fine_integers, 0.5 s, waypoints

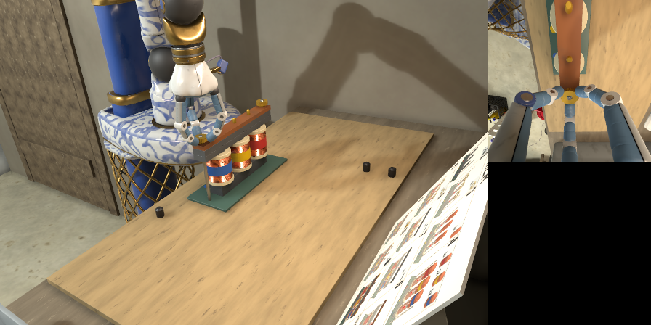R 426 -199 174, 0 0 -100, 94 -35 0, 21, tips 0 -19 146, 16 9 147, -16 9 147. Base. Camera 1045 -654 498, -66 60 -46, 70 71 -9
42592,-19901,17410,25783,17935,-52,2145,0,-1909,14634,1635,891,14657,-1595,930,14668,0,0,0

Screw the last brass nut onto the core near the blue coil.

42598,-19896,17401,31384,1844,-70,691,0,-879,14183,223,214,13937,-162,19,13913,-2,8,1
